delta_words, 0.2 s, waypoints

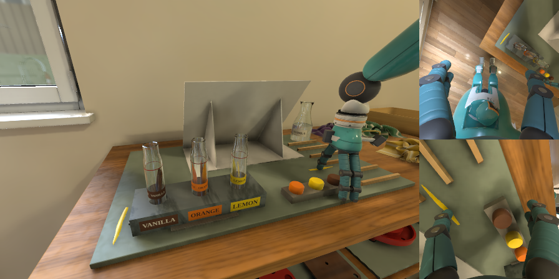R 335 262 389, -2 100 -5, -17 -5 -98, 126, tips 0 -75 145, 12 74 147, -12 74 146. L -222 -135 153, -1 100 0, 70 0 72, 126, tips 0 75 145, 12 -74 147, -12 -74 147. Base. Head -46 21. Camera 293, 0 36 93, 100 0 0

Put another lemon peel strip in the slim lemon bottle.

R left 18 down 1 near 4 tipaway 0t500501501i500500500m500500500 L right 0 tipaway 0 B500500500 E501500
